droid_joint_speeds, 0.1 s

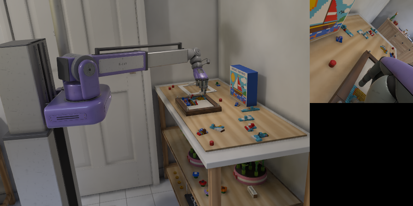R joints -42 84 299 -31 -104 118, 659 418 75, -1 0 -100, 20 -98 -1, 11, tips 15 27 122, 15 69 122, 7 36 86, -9 31 78, -18 32 70. Torso joints 653. Base. Camera 355 -1212 582, 1 95 -33, 100 -3 -8

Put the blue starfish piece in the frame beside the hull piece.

[0.27, 0.02, -0.039, -0.23, 0.57, -0.84, 0.87, 0.000, 0.000, 0.000, 0.000, 0.000, 0.000, 0.000, 0.000, 0.000, 0.000, 0.000, 0.000, 0.000, 0.000, 0.000, 0.000, 0.000, 0.000, 0.00]
